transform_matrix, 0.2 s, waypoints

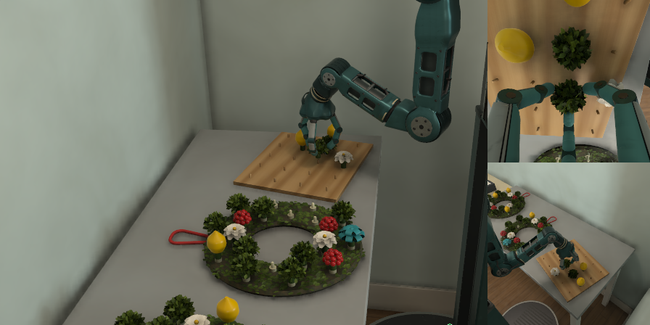R 340 -169 919, 0 0 -100, -69 72 0, 50, tips 0 -34 151, 29 17 152, -29 17 152. Base. Camera 331 1445 1695, 12 -88 -45, -99 -10 -7
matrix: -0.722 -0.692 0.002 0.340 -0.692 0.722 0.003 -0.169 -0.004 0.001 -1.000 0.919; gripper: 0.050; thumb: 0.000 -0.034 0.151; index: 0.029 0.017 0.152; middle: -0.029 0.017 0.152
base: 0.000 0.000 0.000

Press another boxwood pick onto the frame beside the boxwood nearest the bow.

matrix: -0.709 -0.705 0.002 0.340 -0.705 0.709 0.003 -0.155 -0.003 0.001 -1.000 0.949; gripper: 0.036; thumb: 0.000 -0.009 0.142; index: -0.002 0.000 0.135; middle: 0.002 0.000 0.135
